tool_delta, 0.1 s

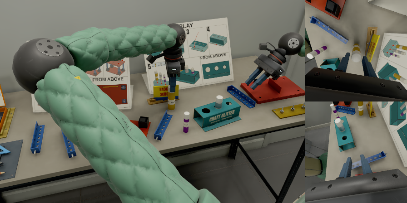R 385 582 881, -65 74 -20, -30 0 96, 27. L 60 564 857, 0 100 0, -4 0 100, 38. Camera 679, -2 60 80, 100 3 0

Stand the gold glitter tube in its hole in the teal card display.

R500500500 L501500519500500500497
